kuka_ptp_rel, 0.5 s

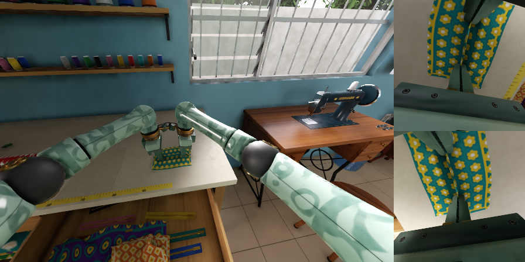R joints 89 -1 -61 45 100 -114 -14, 656 -28 155, 1 11 -99, 100 1 1, 2. L joints 95 11 -80 54 114 -103 -15, 654 70 155, 1 -13 -99, -100 -1 -1, 2. Torso joints 197. Base. Head -10 35. Camera 217 -15 588, 81 -14 -57, -17 -98 0

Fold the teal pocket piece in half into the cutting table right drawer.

R: PTP_REL {A1 2.06, A2 0.90, A3 1.04, A4 2.44, A5 3.63, A6 -4.34, A7 3.70}
R: GRIP(0.0)
L: PTP_REL {A1 2.53, A2 0.69, A3 0.43, A4 1.92, A5 2.98, A6 -3.32, A7 3.40}
L: GRIP(1.4)
